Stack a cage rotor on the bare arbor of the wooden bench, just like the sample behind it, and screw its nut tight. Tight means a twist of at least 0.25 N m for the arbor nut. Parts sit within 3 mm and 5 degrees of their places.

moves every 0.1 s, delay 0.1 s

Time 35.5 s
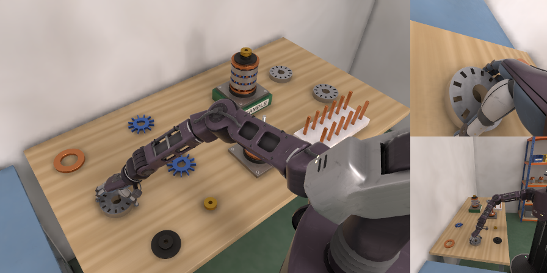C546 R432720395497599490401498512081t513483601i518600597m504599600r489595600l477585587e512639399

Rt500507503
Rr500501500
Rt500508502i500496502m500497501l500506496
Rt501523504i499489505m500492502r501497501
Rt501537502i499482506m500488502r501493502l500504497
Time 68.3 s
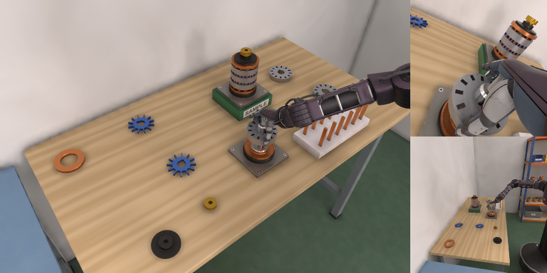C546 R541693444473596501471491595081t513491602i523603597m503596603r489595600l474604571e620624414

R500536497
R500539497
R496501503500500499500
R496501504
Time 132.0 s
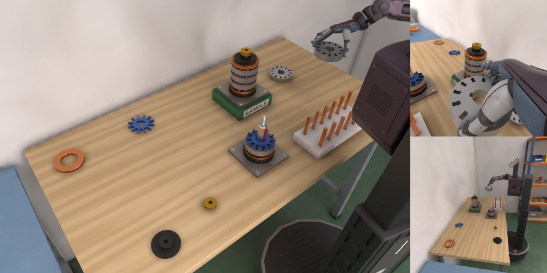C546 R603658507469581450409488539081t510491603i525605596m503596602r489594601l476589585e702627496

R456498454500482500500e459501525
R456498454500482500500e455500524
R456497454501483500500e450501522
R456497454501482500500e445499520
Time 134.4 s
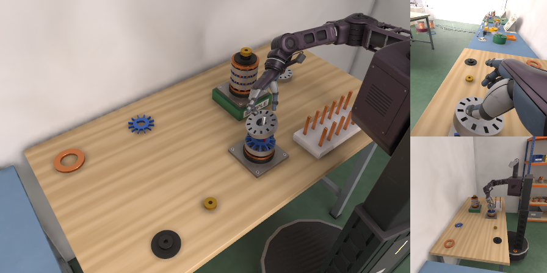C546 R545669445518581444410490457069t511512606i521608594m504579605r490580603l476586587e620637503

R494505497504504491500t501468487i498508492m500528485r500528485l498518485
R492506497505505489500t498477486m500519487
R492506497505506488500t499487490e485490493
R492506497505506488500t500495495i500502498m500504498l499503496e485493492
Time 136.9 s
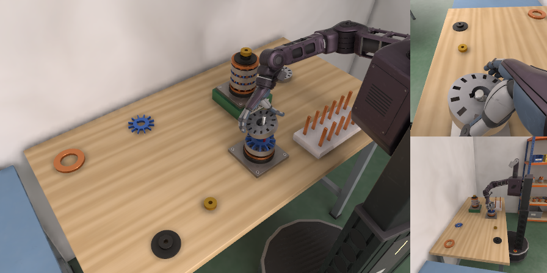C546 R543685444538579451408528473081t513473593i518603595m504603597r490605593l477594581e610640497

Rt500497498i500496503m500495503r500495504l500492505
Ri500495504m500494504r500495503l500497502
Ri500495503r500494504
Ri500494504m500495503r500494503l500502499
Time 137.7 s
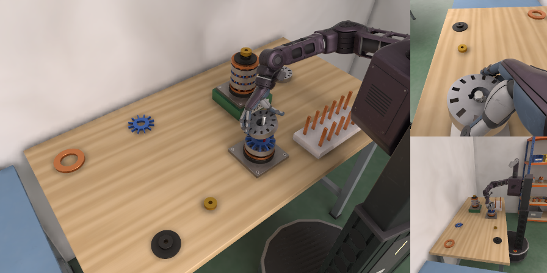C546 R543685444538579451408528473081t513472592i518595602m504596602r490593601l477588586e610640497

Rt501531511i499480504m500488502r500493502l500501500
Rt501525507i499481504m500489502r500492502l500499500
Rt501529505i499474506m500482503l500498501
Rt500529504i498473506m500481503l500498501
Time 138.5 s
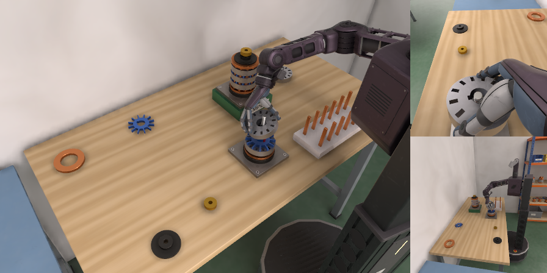C546 R543684444537579450407526473081t514488602i521585606m502594604r488592602l476585587e610640497

Rt497532502i495479501m502475500r502489502
Ri501508497l502498501
Ri502510497
Ri503511496m502473501
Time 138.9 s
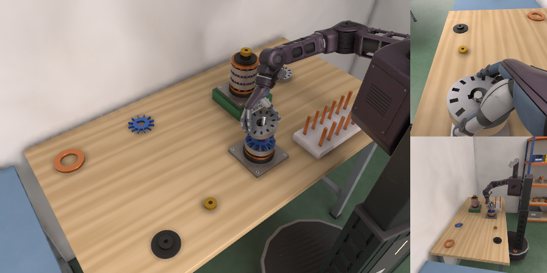C546 R543684444537578450408527473081t515489603i522588605m502595604r488593601l476586587e610640497

Rt494529501i503508496m502471501r502486504l501496502
Ri502506496m501470501r502485504
Ri501507496
Rt493529501i501510493
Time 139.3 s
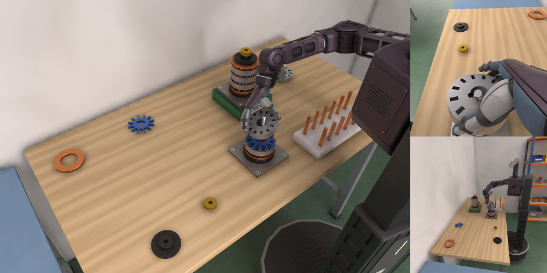C546 R543684445538578451408528472081t516490603i525598600m503596603r489594600l476586587e610640497

Rt493528501i501511492r502484504l502496502
Ri501510493
hold
hold
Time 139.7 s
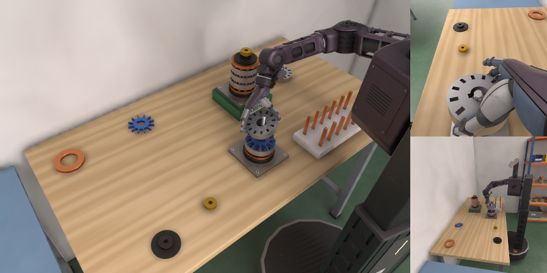C546 R543684445538579451408528473081t516490603i526612591m503596603r489594601l476586587e610640497

hold
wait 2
R502502498500501500500
R503501498500502501500
R503500498499503503500
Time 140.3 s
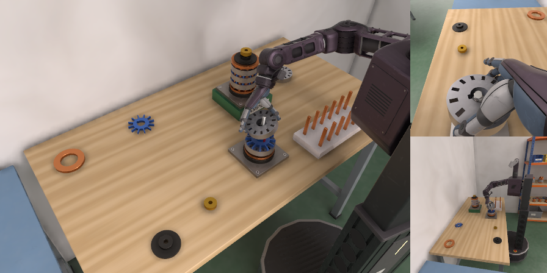C546 R543685444537579451407527474081t515489602i526613590m503594604r489592601l476586587e610640497

R503500498499503504500
R504499499499504505500i501505494
R504498499499505506500e513508506
R504498499499506507500i501505494e516511506
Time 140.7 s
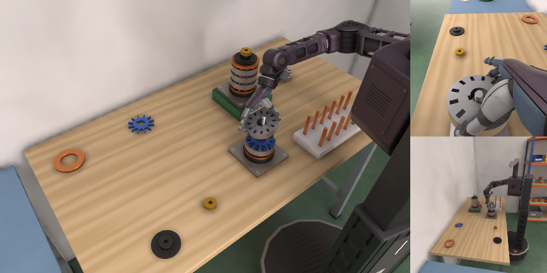C546 R543684444531580449405522477081t513489602i527615587m503594604r489592601l476585587e613640498

R505498499499506508500i500503497e518513506
R505497500498507508500t497530502
R505497500498507508500
R504497500498507508500
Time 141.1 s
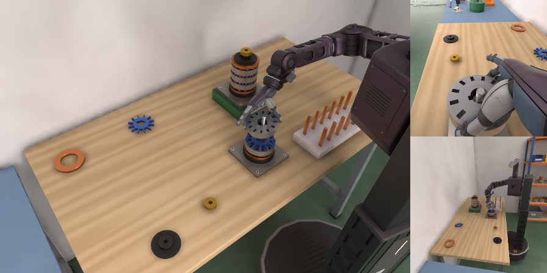C546 R543684444518581445402512485081t512489602i527619583m503594604r489592601l476585587e619645501

R504496500499506509500
R504495500499506508500
R504495499498506508500
R504495500498507508500
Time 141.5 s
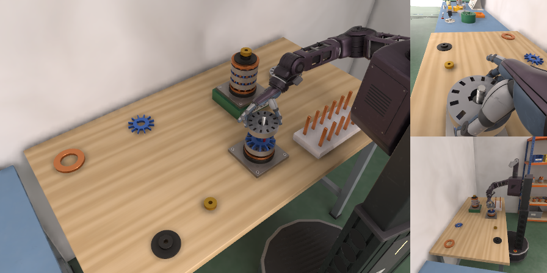C546 R544684444506582442400501492081t512489602i527619583m503594604r489592601l476585587e624647502

R504495499498507508500
R504495499499505507500
R503494499499504506500
R503494499499503504500
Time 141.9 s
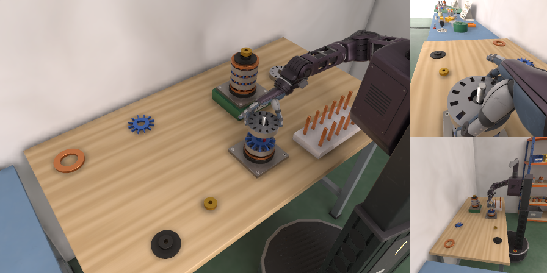C546 R544684444493580441400492500081t512489602i527619583m503594604r489592601l475585587e629651503

hold
hold
R502495499500500501500
R502496499
R501497499499501500500
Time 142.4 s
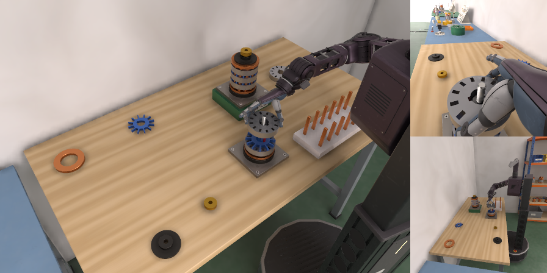C546 R544684444490579440401490502081t512488602i527619583m502594604r489592601l475585587e631653503

R501499499498501500500
R501500499497501500500
hold
hold
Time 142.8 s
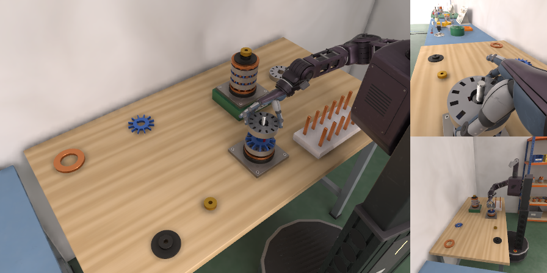C546 R544685445490578438401490504081t512488602i527619583m502594604r489592601l475585587e631654502

hold
R501502499
R501508498499500500500
R501513498
R501515498
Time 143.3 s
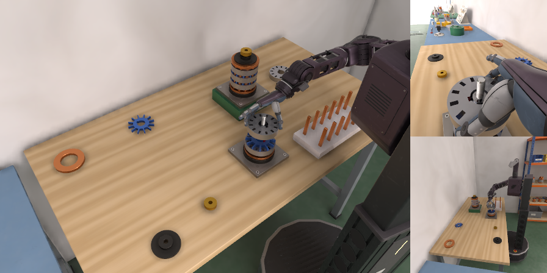C546 R544687445490577437401490504081t512488602i527619583m502594604r489592601l475585587e632656502

R501514498500501500500
R501512498e500503498
R501509498e499501499
R500505498e499501499
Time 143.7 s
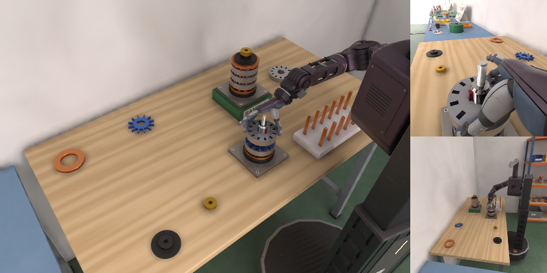C546 R544694445490577437401491505081t512488602i527619583m502594604r489592601l475585587e632659500

R501501498
hold
hold
hold
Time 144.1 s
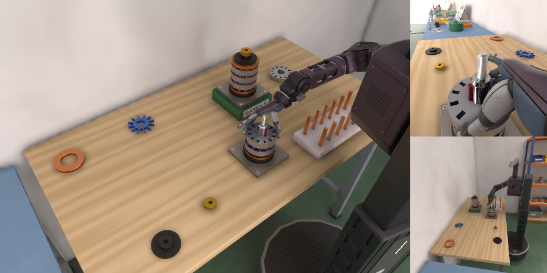C546 R544697445490577437401491505081t512488602i527619583m502594604r489592601l475585587e632660500

R500497498500499501500
R500498498
R500499498499499500500
R500499498
R500499498
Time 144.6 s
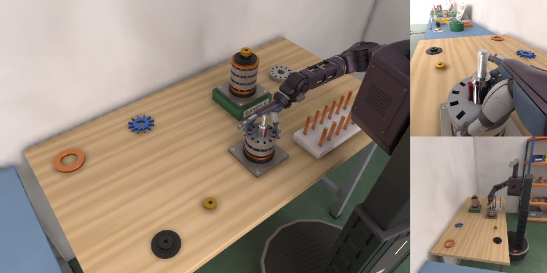C546 R544697445491577437400491504081t512488602i527619583m502594604r489592601l475585587e632660500

R500499498500500501500
hold
hold
R500498498t498523503m501484502r502491502l502498501
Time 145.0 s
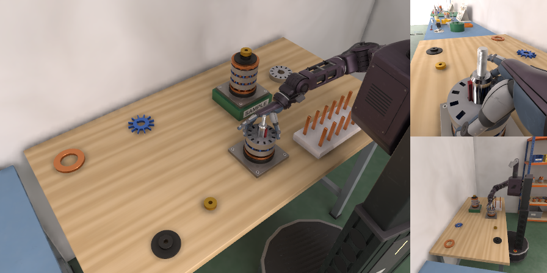C546 R544698445490576436401491504081t512488602i527619583m503594604r489593601l476585587e632660500

R500497498t499508502m500493501r501497501l500499500
Rt500499500i500501499m500501500r500501499l500501500
R500495498t500497498i500502498m500503498r500503498l500502499
R501492498t502495497m500505496r500504497l501504497
R501487499t501486491i495496504m501517486r501517487l498520482
R500477499t498484488i493493506m501514489r501514490
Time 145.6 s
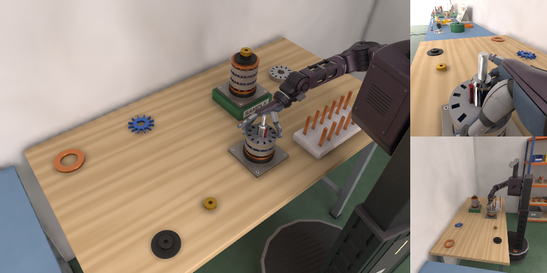C546 R544696444490576436401491504081t513483599i527621581m502599601r489596599l475588586e632659500

R499466500t499489491i493492506l499513487
R499457499t500495495i496495504r500504496l500504495
R499454499i497497502r500502498
R500458498
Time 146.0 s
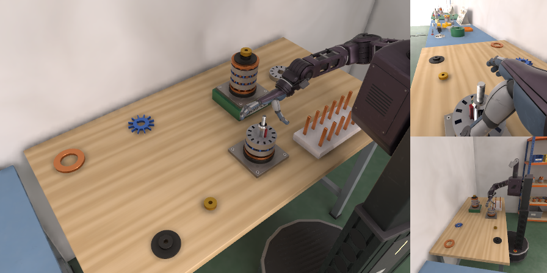C546 R544682444490577436401491504081t512469589i519612589m503611591r490610588l474605570e631654502

R500467499e496478507
R500480499i500499500
hold
hold
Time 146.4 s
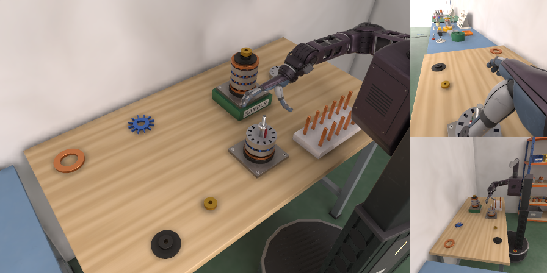C546 R544671444490576436401491504081t512469589i518610589m503611591r490611588l474606569e630646505

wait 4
R499501499
hold
hold
hold
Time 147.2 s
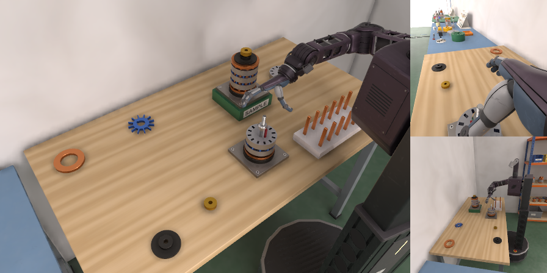C546 R544671444490576436401491504081t512469589i518610589m503611591r490611588l474606569e630646505

Rt500501500i499499501m500498500
Rt501504504i498495506m500482506r500493504l501499502
Rt501510509i496487511m500452503r499463509l502482515
Rt501516512i496482512m501434481r501431490l505448516
Rt500515510i497484509m502447468r502436470l508432491
Rt500512506r500463463l506449466
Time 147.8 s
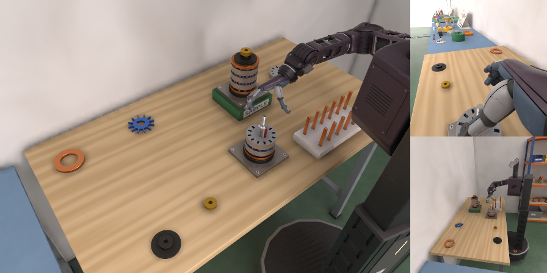C546 R544671444490576436401491504081t513478597i514599599m504563593r491571596l476584586e630646505

Rr500489478l503479466
Rm500498494r501497489l501497485
Rr501500495
R502499504500502500500t500505501i500495501m500500498l501500498
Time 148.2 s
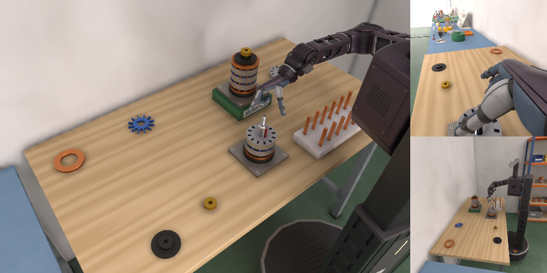C546 R544671444490576436401491504061t513489603i513590604m505537564r491534559l482533553e630646505

R507498514501507499500
R513497527501513499500t500505501i500495501r500500499l500500498
R518497540501519499500t500505501i500494501l500500499
R521496548500523499500t500511502i500488502m500500498r500500498l500500498
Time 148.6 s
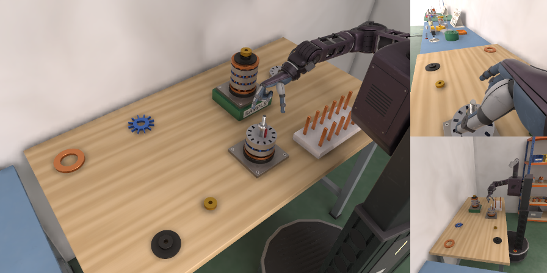C546 R546671450486577438401491512054t513494604i513584605m505537562r492534556l482533551e635645507

R523496551501524498500t500503501i500495501m500500499r499500500l500500499
R522495551501524498500t500507501i500493501m500500498r500500499l500500499
R522495550501524498500t499496499i499506499m500500501r500500501l500500501
R521496550501525498500
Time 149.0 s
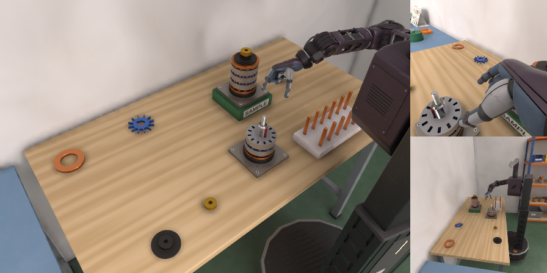C546 R554669470468578446410493542043t513501606i513576606m505537561r492534555l482533549e651646509

R521496549501525498500i500506499
R521496550501525498500t500498499e529493499
R521495550501524498500e526491499
R521495551501524497500e521493498
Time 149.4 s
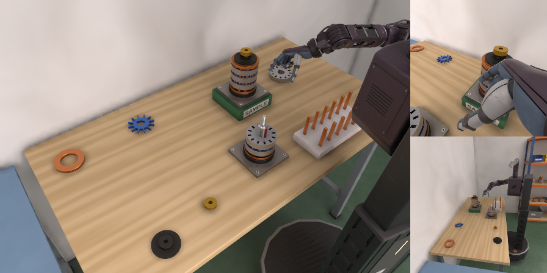C546 R562667490454579459428494570049t512498605i513581606m505537562r492534555l482533550e664646508

R521495550501524498500e517497497
R521496549500525498500e515495498
R521496549500525498500e511494499
R520495550500525498500e508496499
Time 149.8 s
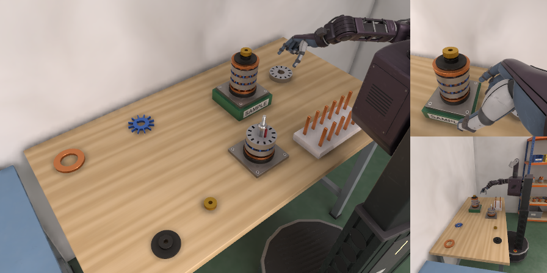C546 R570666511446581476455496589049t513498604i513581606m505537562r492534555l482533550e672643508

R520495549499524498500e504495500
R520495549499524498500
R520495550499525498500
R520495550499525498500e497491503
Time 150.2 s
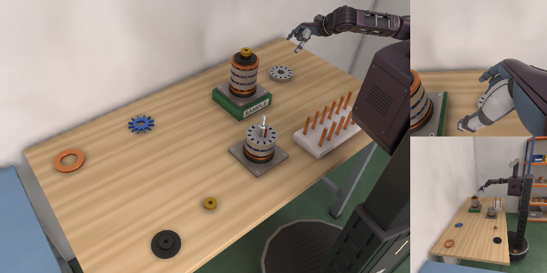C546 R578664532443582494486498599049t513497604i513581606m505537562r492534555l482533550e674641508

R519495549499525498500e495483505
R519495549500524498500e491474507
R519495549500525498500e489471507
R520495550499525498500e485468507
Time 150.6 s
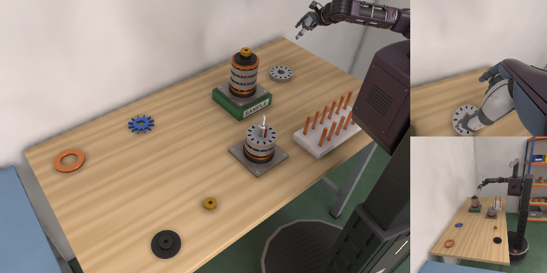C546 R586662552445583511519500598049t513497604i513581606m505537562r492534555l482533550e672635510

R520495550499525498500e481470506
R517494545500522498500e479476505
R513495534500517499500e481484504
R508497522500512499500
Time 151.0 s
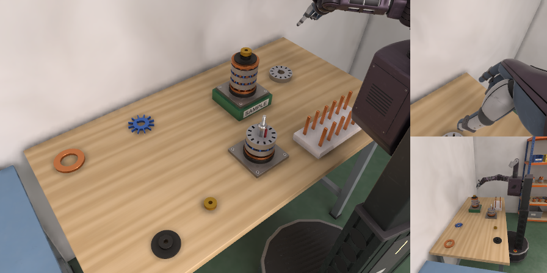C546 R594661572453584526550500587049t513497604i513581606m505537562r492534555l482533550e665624512

R504498510
hold
hold
hold
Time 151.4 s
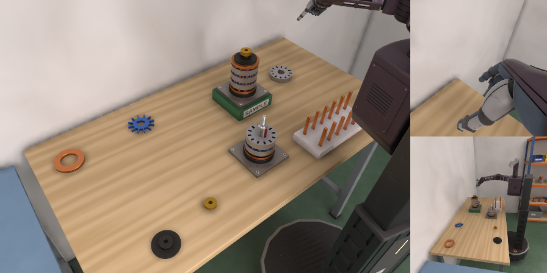C546 R597660579457585531558500581049t513497604i513581606m505537562r492534555l482533550e661622512

hold
hold
R499499498
hold
R499498498
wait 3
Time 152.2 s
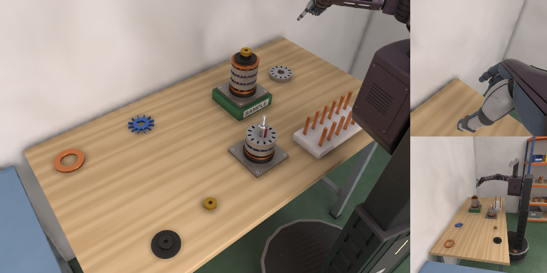C546 R596660579457585531558500581049t513497604i513581606m505537562r492534555l482533550e661622512

B500501503
B501505510
B502510522
B504516535
B505521547
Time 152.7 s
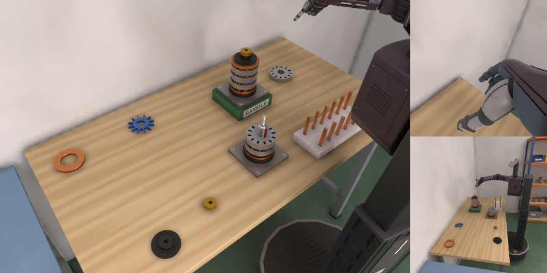C546 R590660577456585530556500583049t513497604i513581606m505537562r492534555l482533550e656622513

B506526556
B506530564
B506533572
B506535577
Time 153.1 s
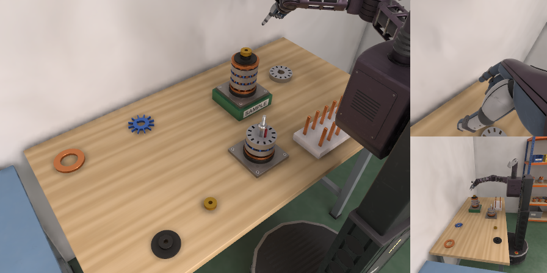C546 R553660568452585523543500590049t513497604i513581606m505537562r492534555l482533550e628622514

B506537581
B507538582
R500499498 B507538583
B507537581
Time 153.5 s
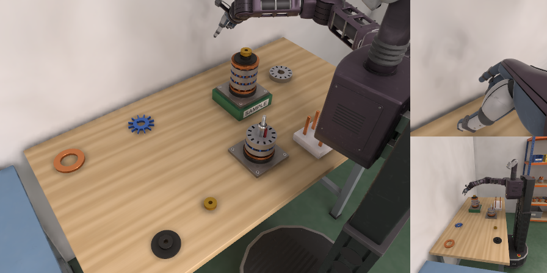C546 R503660544448585511521500598049t513497604i513581606m505537562r492534555l482533550e589622509

B506535577
B506532569
B506529563
B505524554
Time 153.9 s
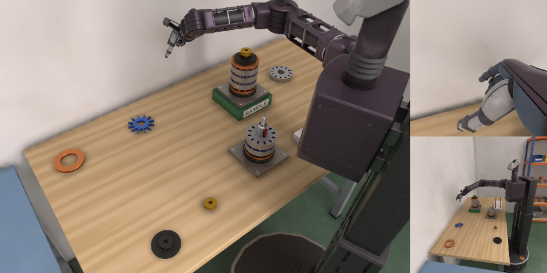C546 R461660510447585500499500600049t513497604i513581606m505537562r492534555l482533550e553622495

B504519544
B503515533
B502509520
hold
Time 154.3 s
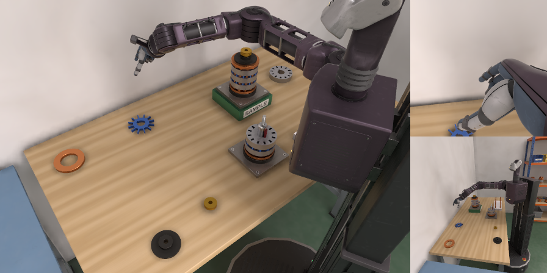C546 R440660486448585493486500599049t513497604i513581606m505537562r492534555l482533550e533622483

hold
hold
hold
hold
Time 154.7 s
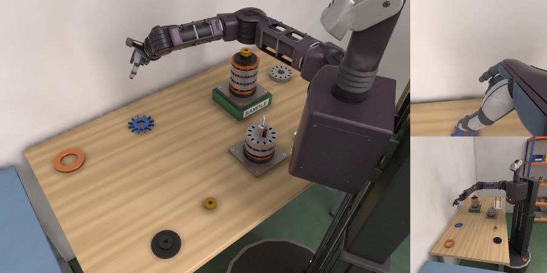C546 R438660484447585492485500599049t513497604i513581606m505537562r492534555l482533550e531622482

hold
hold
hold
R501510498
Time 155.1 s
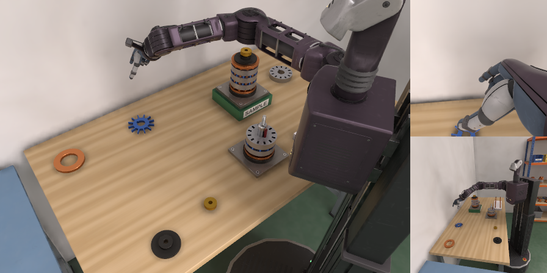C546 R438660484448585492485500599049t513497604i513581606m505537562r492534555l482533550e530622482

R500523498
R500540498
R500550498
R500557497e498528494
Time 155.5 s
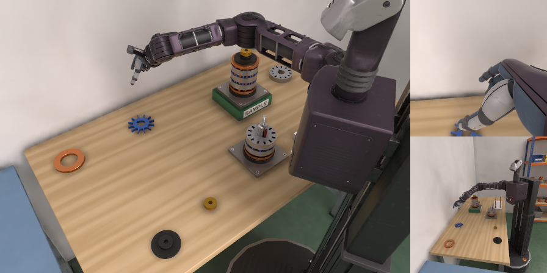C546 R438668484448585492485500599049t513497604i513581606m505537562r492534555l482533550e530626481

R500558497e497526492
R500557497
R501555497
R500546497
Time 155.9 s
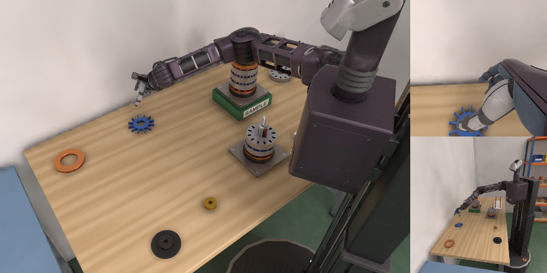C546 R438691483448585492485500599049t513497604i513581606m505537562r492534555l482533550e528637478

R501534498
R501518499
R501506499
R500500499
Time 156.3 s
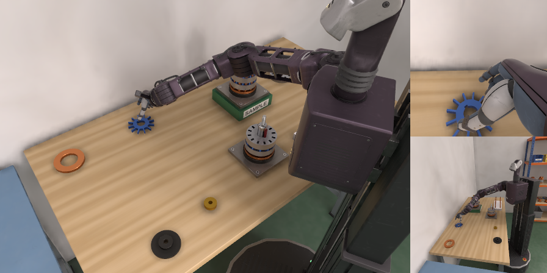C546 R438705483448585492485500599049t513497604i513581606m505537562r492534555l482533550e527646474

hold
hold
R500507499
R500516498500499500500
R501524498e496510491
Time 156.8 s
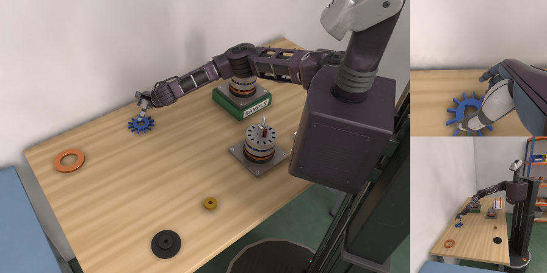C546 R438706483448585492485500599049t513497604i513581606m505537562r492534555l482533550e527646474

R501525498
R500522499500500500500
R501518499
R501513499
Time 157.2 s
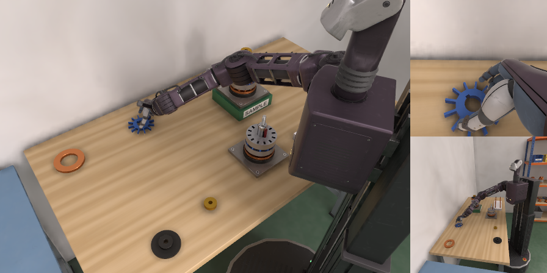C546 R438716483448585491484500599049t513497604i513581606m505537562r492534555l482533550e526651470

R501510499
R500506499
hold
hold
